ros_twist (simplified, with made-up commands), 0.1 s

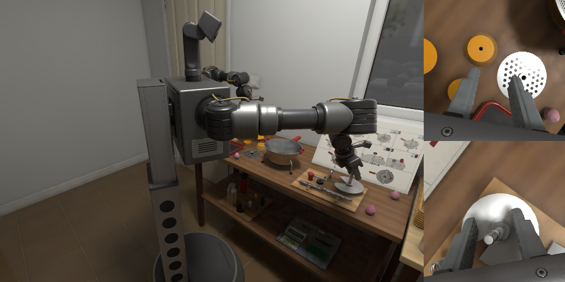R 690 -269 90, 50 -13 -86, -26 -97 0, 40. L 498 281 174, 29 -25 -93, -64 -76 0, 34. Base. Camera -154 -835 623, 28 87 -41, 95 -32 -2

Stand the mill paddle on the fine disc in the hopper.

right_twist: {linear: {x: -0.003, y: -0.003, z: 0.002}, angular: {x: 0.00, y: 0.00, z: 0.00}}
right_gripper: {position: 0.000}
left_twist: {linear: {x: 0.000, y: 0.000, z: 0.000}, angular: {x: 0.00, y: 0.00, z: 0.00}}
left_gripper: {position: 0.034}
cmd_vel: {linear: {x: 0.000, y: 0.000}, angular: {z: 0.00}}
